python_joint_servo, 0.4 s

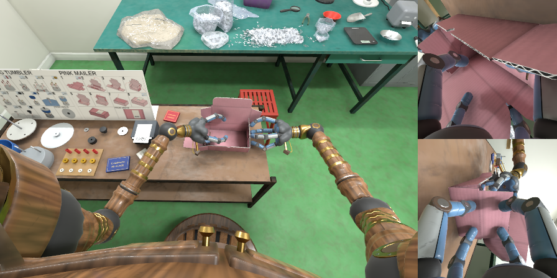R joints 61 40 -85 69 122 -80 -57, 630 -145 84, -7 98 -18, 69 18 70, 70, tips 0 -45 179, 44 0 178, 0 44 179, -45 -1 179. L joints 92 19 -108 105 62 -51 -40, 643 36 68, 47 -75 -47, -41 29 -87, 105, tips 0 61 178, 63 0 178, 0 -63 179, -63 0 179. Torso joints 268. Base. Camera 101 8 858, 52 7 -85, 14 -99 0
right.servo_j([1.063, 0.692, -1.485, 1.196, 2.131, -1.405, -0.999])
right.gripper.move(0.070)
right.move_thumb(0.000, -0.045, 0.179)
right.move_index(0.044, 0.000, 0.178)
right.move_middle(0.000, 0.044, 0.179)
right.move_ring(-0.045, -0.001, 0.179)
left.servo_j([1.605, 0.337, -1.890, 1.835, 1.087, -0.894, -0.692])
left.gripper.move(0.105)
left.move_thumb(0.000, 0.061, 0.178)
left.move_index(0.063, 0.000, 0.178)
left.move_middle(0.000, -0.063, 0.179)
left.move_ring(-0.063, 0.000, 0.179)
torso.move(0.268)
base.move(0.000, 0.000, 0.000)

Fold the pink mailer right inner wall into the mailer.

right.servo_j([1.062, 0.705, -1.501, 1.197, 2.149, -1.395, -1.001])
right.gripper.move(0.071)
right.move_thumb(0.000, -0.046, 0.180)
right.move_index(0.045, 0.000, 0.179)
right.move_middle(0.000, 0.045, 0.178)
left.servo_j([1.612, 0.338, -1.901, 1.819, 1.099, -0.886, -0.707])
left.gripper.move(0.133)
left.move_thumb(0.000, 0.090, 0.179)
left.move_middle(0.000, -0.064, 0.179)
left.move_ring(-0.059, 0.002, 0.179)
torso.move(0.267)
